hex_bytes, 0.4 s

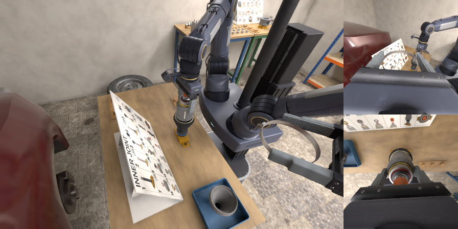R 73 424 486, 1 100 0, -42 0 91, 76. L 207 218 169, -79 18 59, 60 0 80, 92. Base. Camera 656, 3 71 70, 100 -4 0

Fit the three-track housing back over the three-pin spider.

80780887980080080069980080080080080080045D800800800
